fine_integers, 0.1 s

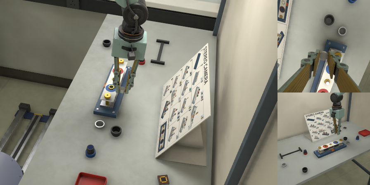R 700 195 939, -7 -3 -100, -98 -17 7, 25. Base. Camera 889 -829 1851, -9 74 -67, 98 19 8
69967,19495,93939,23580,-19780,-508,2477,0,0,0

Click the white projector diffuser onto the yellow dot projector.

67545,24734,93790,23516,-19715,-901,0,-3,2,1
